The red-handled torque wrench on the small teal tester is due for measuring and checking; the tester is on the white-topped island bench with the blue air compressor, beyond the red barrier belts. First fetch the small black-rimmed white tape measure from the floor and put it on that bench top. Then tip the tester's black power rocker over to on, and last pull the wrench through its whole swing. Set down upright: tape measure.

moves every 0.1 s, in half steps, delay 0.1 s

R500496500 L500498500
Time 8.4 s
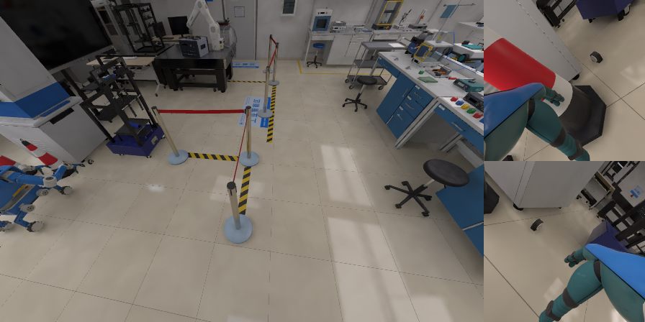C548 R000919605500600500502500600096t515488623i521606624m504606625e000852507 L000917601500600500497500400096t515512623i521394624m504394625e000893521

B500496501
B501485502
B503470504
B505456506
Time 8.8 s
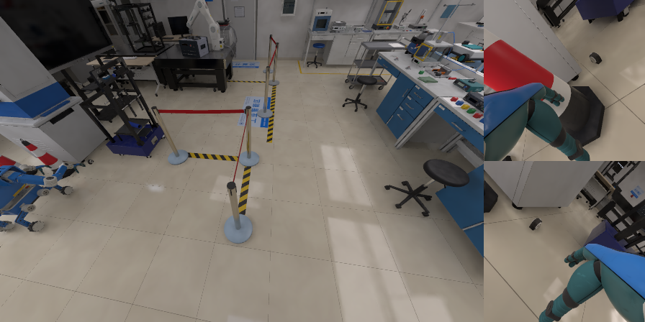C548 R000918606501600500502500600096t515488623i521606624m504606625e000852507 L000917601500600500498500400096t515512623i521394624m504394625e000893521

B505448507
B505444507
B506443508
B506446507
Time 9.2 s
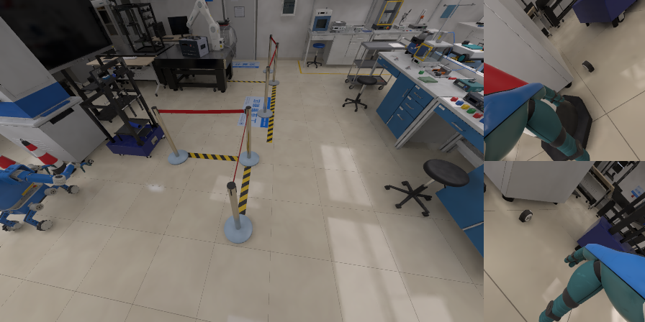C548 R000919609500600500500500600096t515488623i521606624m504606625e000852511 L000917603500600500500500400096t515512623i521394624m504394625e000893521

B504455506
B503468505
B502481503
B503492501
